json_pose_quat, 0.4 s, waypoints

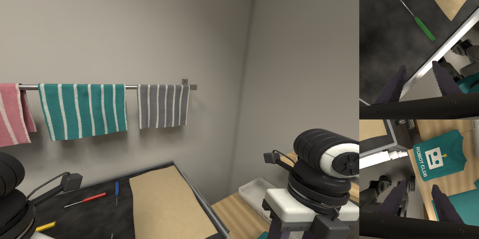R 300 -270 1063, 0 0 -100, -12 -99 0, 60. L 299 200 1059, 0 0 -100, -37 -93 0, 60. Base. Head -8 15. Camera 162 -13 1420, 96 -13 -26, -14 -99 0
{"right": {"position": [0.300, -0.270, 1.063], "rotation": [0.001, 0.998, -0.061, 0.001], "gripper": 0.060}, "left": {"position": [0.299, 0.200, 1.059], "rotation": [0.000, -0.982, 0.190, -0.002], "gripper": 0.060}, "base": [0.000, 0.000, 0.000], "head": [-0.139, 0.264]}

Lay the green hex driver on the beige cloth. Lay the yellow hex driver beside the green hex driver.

{"left": {"position": [0.300, 0.200, 1.059]}, "base": [0.010, 0.001, 0.053], "head": [-0.137, 0.264]}
